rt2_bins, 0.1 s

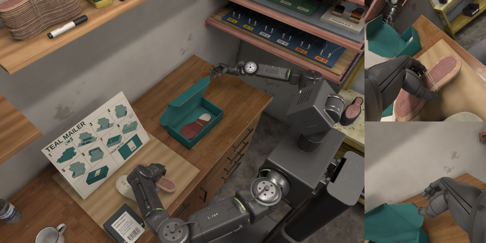R 632 -297 1096, 34 88 -34, 93 -36 0, 28, tips 13 19 104, 17 59 105, 4 59 105, -11 60 102, -23 62 92. L 472 301 984, 0 0 -100, -14 99 0, 56, tips 13 -1 105, 18 -67 105, 3 -71 105, -11 -74 102, -23 -66 92. Base. Camera 60 637 2082, 39 -47 -79, -76 -65 1

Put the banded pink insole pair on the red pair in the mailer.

0 128 128 128 128 128 128 169 128 128 128 128 128 128 128 128 128 128 128 128 128 128 128 129 121 130 128 128 135 126 128 128 128 128 128 128 128 128 128 128 128 128 128 128 128 128 128 128
